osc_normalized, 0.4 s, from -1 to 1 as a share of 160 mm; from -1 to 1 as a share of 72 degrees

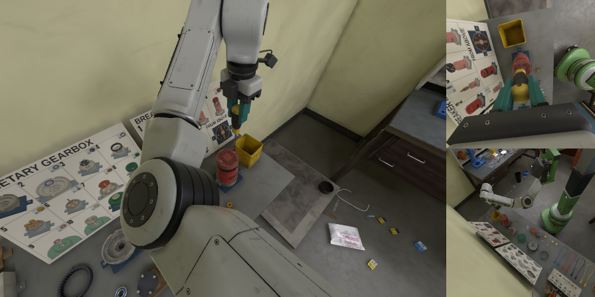R 874 108 343, -1 0 -100, -79 -61 0, 31. Base. Head -6 52. Camera 517 187 650, 61 -6 -79, -10 -99 0

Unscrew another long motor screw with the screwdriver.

[-0.008, -0.002, 0.044, 0.000, -0.004, -0.592, 0.54, 0.000, 0.000, 0.000, 0.000, 0.000]
